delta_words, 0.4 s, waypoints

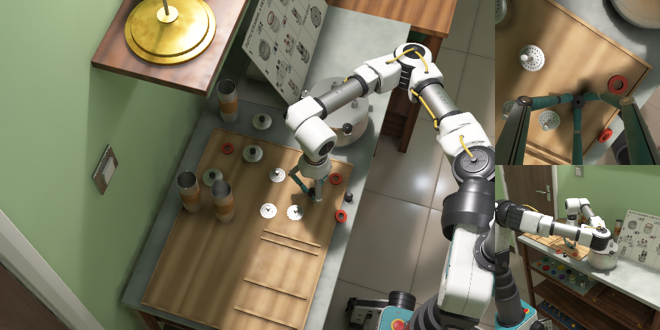R 103 1722 832, 0 100 0, 95 0 -31, 21, tips 0 -16 199, 15 9 199, -15 9 199. Base. Camera 1747, -4 88 47, 100 4 0

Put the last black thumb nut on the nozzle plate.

R up 30 away 10 ccw 12 close 15t500510497i486491495m513493495 B500500500
